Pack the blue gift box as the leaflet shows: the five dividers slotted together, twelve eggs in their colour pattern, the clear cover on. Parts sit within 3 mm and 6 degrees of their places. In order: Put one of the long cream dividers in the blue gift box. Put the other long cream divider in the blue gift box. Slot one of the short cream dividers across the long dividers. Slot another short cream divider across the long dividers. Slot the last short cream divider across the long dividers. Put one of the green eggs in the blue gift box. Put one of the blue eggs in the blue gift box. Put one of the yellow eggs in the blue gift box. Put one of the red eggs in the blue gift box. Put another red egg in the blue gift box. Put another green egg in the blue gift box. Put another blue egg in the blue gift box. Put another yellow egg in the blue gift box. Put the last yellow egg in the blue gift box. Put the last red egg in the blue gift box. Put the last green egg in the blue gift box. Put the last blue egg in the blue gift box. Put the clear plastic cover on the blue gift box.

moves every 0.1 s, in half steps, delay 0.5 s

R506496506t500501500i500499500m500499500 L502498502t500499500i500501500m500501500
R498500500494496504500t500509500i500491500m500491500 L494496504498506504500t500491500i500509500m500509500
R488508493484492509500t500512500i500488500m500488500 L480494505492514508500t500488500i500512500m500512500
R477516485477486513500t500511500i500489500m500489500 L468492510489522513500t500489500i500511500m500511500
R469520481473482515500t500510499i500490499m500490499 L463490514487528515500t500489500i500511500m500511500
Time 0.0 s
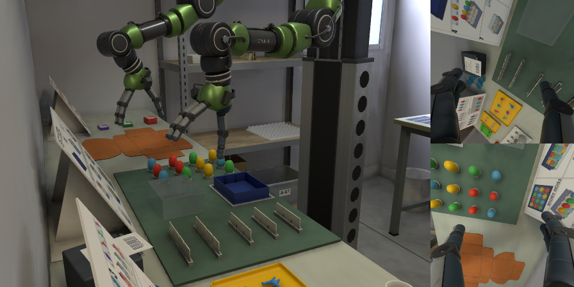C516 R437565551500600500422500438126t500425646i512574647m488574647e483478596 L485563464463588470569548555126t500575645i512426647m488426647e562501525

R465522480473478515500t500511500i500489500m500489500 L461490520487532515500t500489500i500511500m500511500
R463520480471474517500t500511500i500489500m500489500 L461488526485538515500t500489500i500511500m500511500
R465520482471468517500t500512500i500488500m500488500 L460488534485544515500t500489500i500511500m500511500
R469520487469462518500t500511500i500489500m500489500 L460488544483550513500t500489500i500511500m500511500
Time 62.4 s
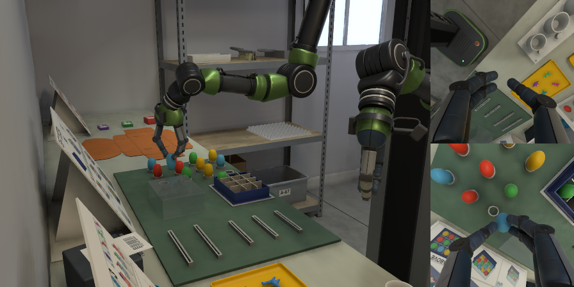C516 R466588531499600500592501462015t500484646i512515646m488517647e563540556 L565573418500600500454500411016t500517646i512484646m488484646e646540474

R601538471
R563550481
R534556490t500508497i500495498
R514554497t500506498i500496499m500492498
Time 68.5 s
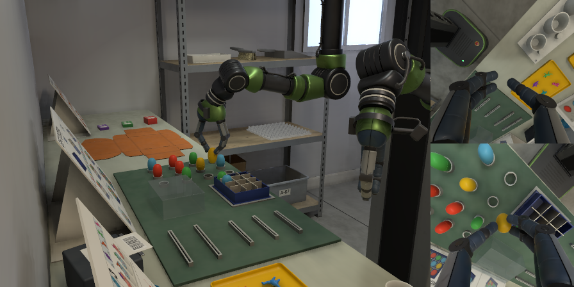C516 R496587534499600500592501462015t500484645i512516646m488518647e588543567 L565573418500600500454500411016t500517646i512484646m488484646e646540474

R524548455
R513554477
R506552494
R502546500
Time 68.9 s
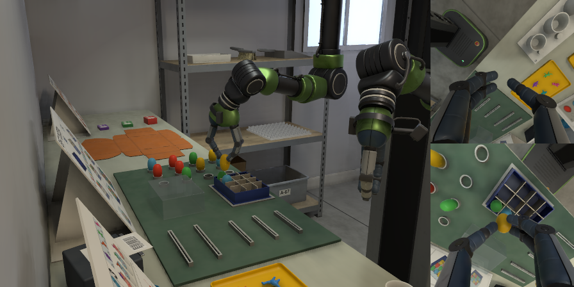C516 R504589516499600500592501462015t500484645i512516646m488518647e585543566 L565573418500600500454500411016t500517646i512484646m488484646e646540474

R502536502
R502528502
hold
hold
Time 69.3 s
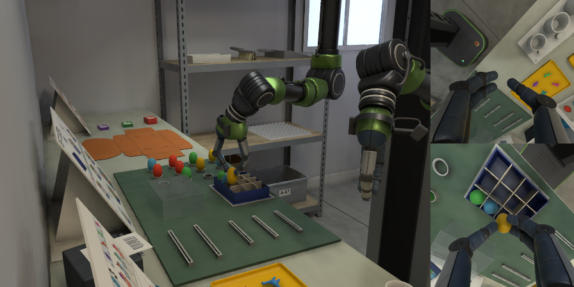C516 R506597511500600500592500462015t500484645i512516646m488518647e584543565 L565573418500600500454500411016t500517646i512484646m488484646e646540474

hold
hold
Rt500506498i500495499m500494498
R502498500t500502499i500498499m500498499
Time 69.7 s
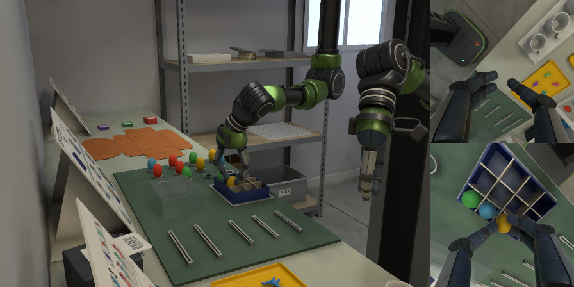C516 R506602511500600500592500462015t500484645i512516646m488518647e584543565 L565573418500600500454500411016t500517646i512484646m488484646e646540474

R502496500t500499500i500501500m500501500
R500494502t500498500i500502500m500502500
R498474506t500497500i500504500m500503500
R491456514500502500500t500496500i500505500m500504500
R468450540t500493500i500507500m500506500
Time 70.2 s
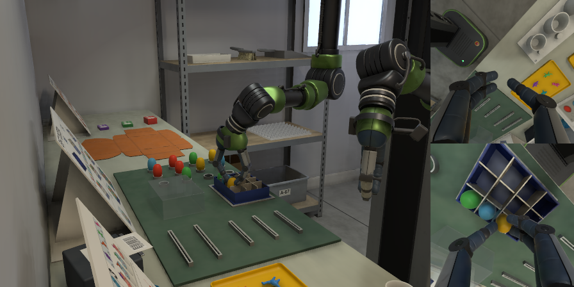C516 R506602511500600500592500462016t500484645i512516647m488518647e584543565 L565573418500600500454500411016t500517646i512484646m488484646e646540474

R443460567500504500500t500494500i500505500m500503500
R422474592500506500500
R411488604500508500500t500498500
R405494611502508500500
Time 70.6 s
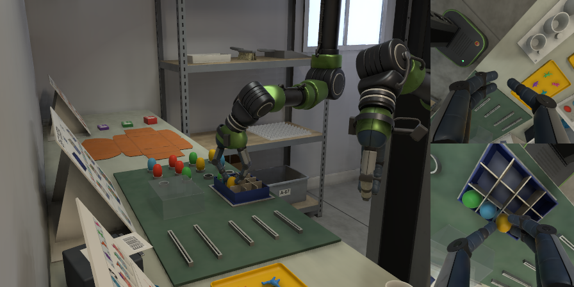C516 R506599512500600500592500461022t500481645i512519647m488521647e584543565 L565573418500600500454500411016t500517646i512484646m488484646e646540474

R403498613502508502500
R403498615502506502500
R405500615500506502500
R407504611500506502500
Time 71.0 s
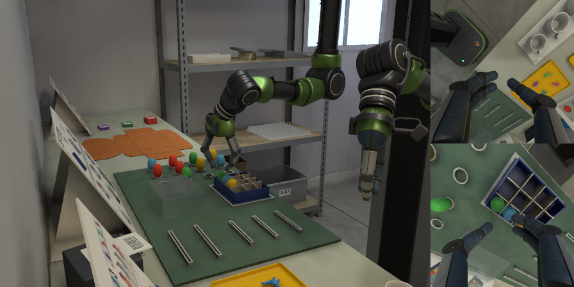C516 R495594524501600499591499459032t500475645i512524647m488524647e583543564 L565573418500600500454500411016t500517646i512484646m488484646e646540474

R413510602500508502500
R430520583
R449528563502504502500
R472530537
